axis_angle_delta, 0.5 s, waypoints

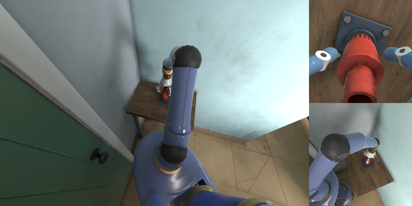R 488 -239 906, 1 0 -100, -56 83 0, 71, tips 0 -43 147, 37 22 146, -37 22 146. Base. Camera 5 117 1546, 52 -28 -81, -47 -88 0

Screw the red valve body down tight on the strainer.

position: 0.0 0.0 0.0; rotation: 0.16 -0.12 -0.98 0.3; gripper: 5.4; thumb: 0.0 0.9 -1.1; index: -0.8 -0.5 -1.1; middle: 0.8 -0.5 -1.1
base: 0.0 0.0 -0.1
